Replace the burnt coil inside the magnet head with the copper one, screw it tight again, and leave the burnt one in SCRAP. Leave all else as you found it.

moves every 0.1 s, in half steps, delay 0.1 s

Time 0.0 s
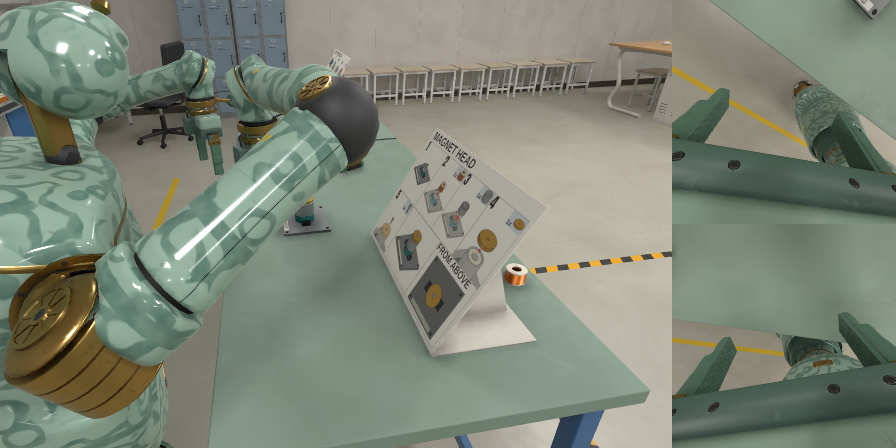C528 R464588432499600500551500414110e496531367 L422593502501600500551500414110e352558505

hold
L507496504503500497500
L519494513507500489500
L534490521511498482500
R499498498 L545486527514498475500
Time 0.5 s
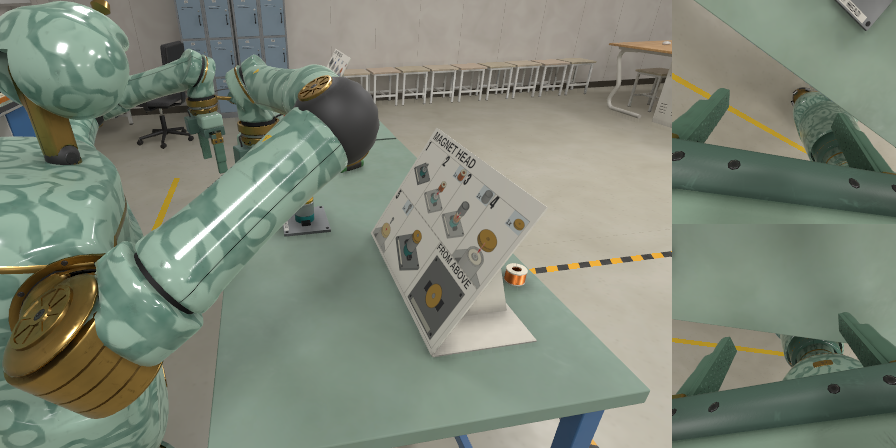C528 R464588432499600500551500414110e496532367 L425592504506600504551500414110e352558505

L552484533517498471500
L554482534517498471500
L554482534517498471500
L552482533519498472500
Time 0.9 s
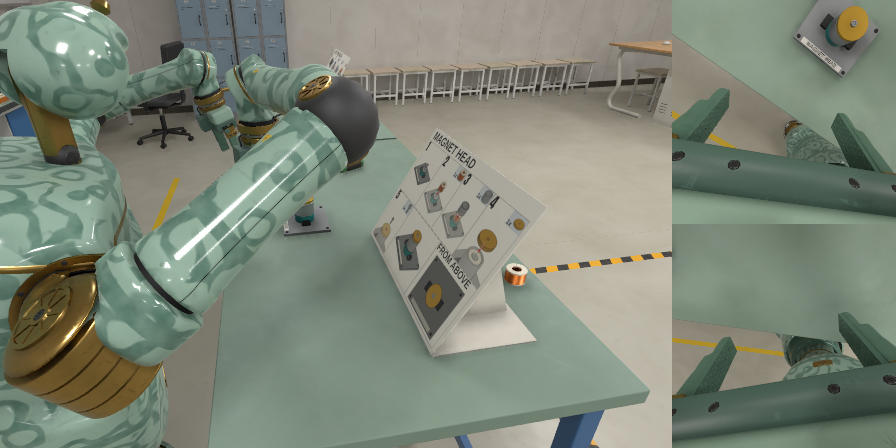C528 R464588432499600500551500414110e496531366 L436588511525596516553500415110e353558505

L543484527516498475500
L532486520511498480500
L519490513507500487500
hold
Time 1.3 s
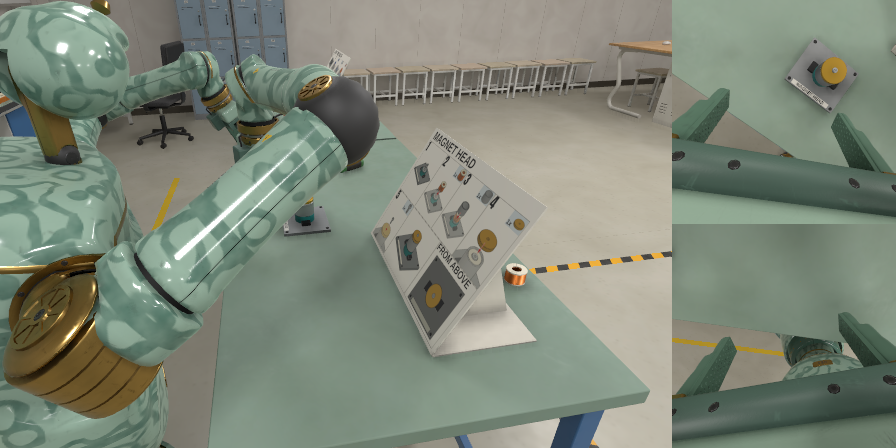C528 R464588432499600500551500414110e496531366 L445585517539588525554500416110e354559506

hold
hold
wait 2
L499500498
L499500498500498500500
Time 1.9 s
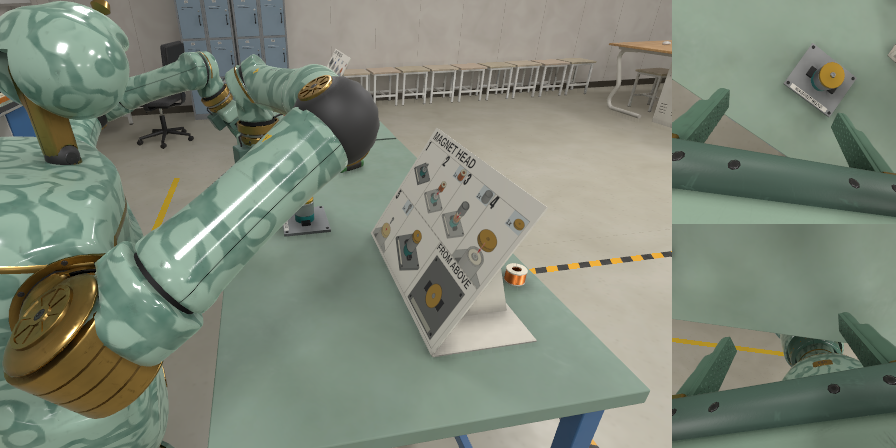C528 R464588432499600500551500414110e496531366 L445585517541588526553500415110e354559506

hold
hold
R513500491502518500500
R528500480503540503500
